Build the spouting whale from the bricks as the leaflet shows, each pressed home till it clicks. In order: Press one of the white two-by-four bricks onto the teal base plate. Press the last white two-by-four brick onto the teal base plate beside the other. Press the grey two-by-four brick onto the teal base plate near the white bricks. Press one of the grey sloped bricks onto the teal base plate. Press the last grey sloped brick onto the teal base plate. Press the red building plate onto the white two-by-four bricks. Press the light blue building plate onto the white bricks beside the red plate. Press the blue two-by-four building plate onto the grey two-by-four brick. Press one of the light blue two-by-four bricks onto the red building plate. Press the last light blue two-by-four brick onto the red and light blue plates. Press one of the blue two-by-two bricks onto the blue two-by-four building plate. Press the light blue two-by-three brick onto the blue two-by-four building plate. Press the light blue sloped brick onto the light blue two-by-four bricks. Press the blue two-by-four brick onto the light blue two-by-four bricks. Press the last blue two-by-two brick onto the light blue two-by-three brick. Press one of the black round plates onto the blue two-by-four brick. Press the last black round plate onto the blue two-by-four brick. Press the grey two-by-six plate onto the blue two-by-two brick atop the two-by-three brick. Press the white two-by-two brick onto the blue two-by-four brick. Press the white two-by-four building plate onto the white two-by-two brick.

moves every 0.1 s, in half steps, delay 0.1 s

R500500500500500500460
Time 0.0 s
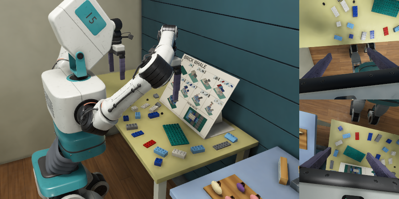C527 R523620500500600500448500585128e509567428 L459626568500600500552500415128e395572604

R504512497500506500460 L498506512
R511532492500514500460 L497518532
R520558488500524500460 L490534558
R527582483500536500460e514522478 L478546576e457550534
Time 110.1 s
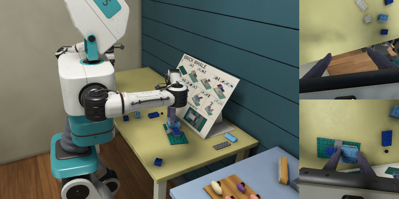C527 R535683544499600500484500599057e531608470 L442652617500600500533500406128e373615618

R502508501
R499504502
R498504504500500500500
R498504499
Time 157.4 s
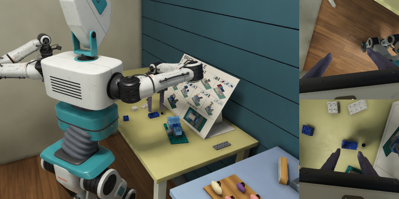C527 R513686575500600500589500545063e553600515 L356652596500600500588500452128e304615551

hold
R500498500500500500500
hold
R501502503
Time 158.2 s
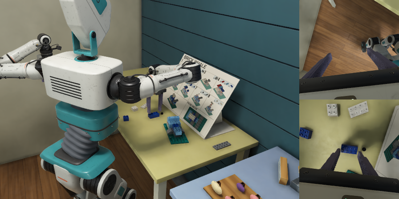C527 R512690578500600500589500545063e552602517 L356652596500600500588500452128e304615551

R498520504
hold
hold
R500500500500500500460
R500500500500500500460
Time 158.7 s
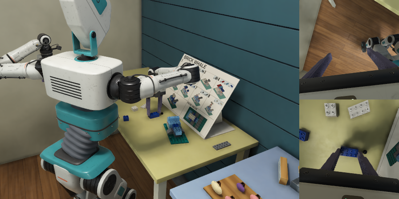C527 R512693578500600500589500545063e551604518 L356652596500600500588500452128e304615551

R500500500500500500460
hold
R500502500500500500490
R500502500500500500490
R500502500500500500490
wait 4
R502478496500502500500
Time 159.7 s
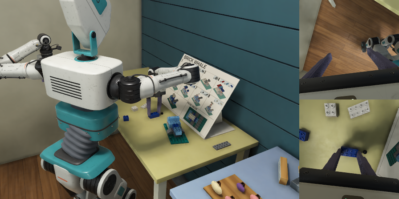C527 R512693578500600500589500545057e551604518 L356652596500600500588500452128e304615551

R506454492500506500500
R520434474500512500500
R536426453500516500500
R550432436500518500500
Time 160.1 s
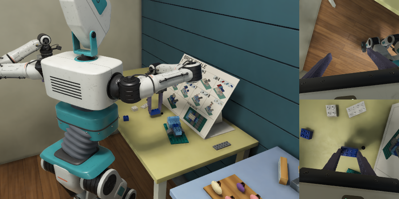C527 R515682574500600500592500539057e555598510 L356652596500600500588500452128e304615551

R558444424497518501500
R562456417497518501500
R563466414498518499500
R565480415498518499500
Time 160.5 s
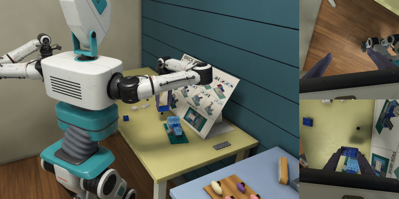C527 R528670558500600501597500526057e562595487 L356652596500600500588500452128e304615551

R562494420498518499500
R545514440498514499500
R526528464498510499500
R512522486
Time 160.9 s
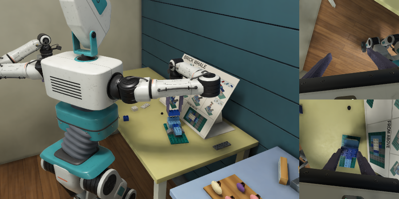C527 R539670543500600501599500514057e562599470 L356652596500600500588500452128e304615551

hold
hold
R500500500
hold
R500504500500498500500e499494502
